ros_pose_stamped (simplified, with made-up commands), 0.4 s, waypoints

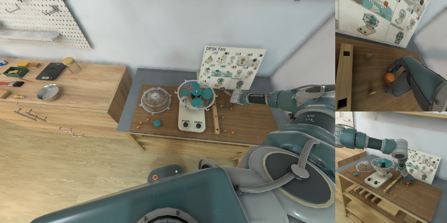R 458 -575 24, 0 -1 -100, 54 -84 1, 42, tips 15 17 124, 24 74 126, 6 74 125, -10 40 65, -21 39 59. Base. Head -14 60. Camera 116 -20 724, 48 -11 -87, -23 -97 0
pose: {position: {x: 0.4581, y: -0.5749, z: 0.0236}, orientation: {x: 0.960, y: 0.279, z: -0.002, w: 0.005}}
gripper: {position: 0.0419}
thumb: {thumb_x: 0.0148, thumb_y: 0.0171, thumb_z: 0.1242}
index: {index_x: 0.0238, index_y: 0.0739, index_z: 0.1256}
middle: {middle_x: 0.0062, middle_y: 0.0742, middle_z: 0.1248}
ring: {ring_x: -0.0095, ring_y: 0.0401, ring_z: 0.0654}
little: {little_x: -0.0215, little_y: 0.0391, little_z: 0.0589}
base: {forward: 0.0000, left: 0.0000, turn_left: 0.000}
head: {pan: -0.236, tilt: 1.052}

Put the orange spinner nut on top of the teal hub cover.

pose: {position: {x: 0.4581, y: -0.5757, z: 0.0206}, orientation: {x: 0.960, y: 0.280, z: -0.004, w: 0.007}}
gripper: {position: 0.0437}
thumb: {thumb_x: 0.0145, thumb_y: 0.0158, thumb_z: 0.1244}
index: {index_x: 0.0242, index_y: 0.0771, index_z: 0.1249}
middle: {middle_x: 0.0062, middle_y: 0.0770, middle_z: 0.1251}
ring: {ring_x: -0.0095, ring_y: 0.0401, ring_z: 0.0651}
little: {little_x: -0.0209, little_y: 0.0391, little_z: 0.0587}
base: {forward: 0.0001, left: -0.0001, turn_left: 0.000}
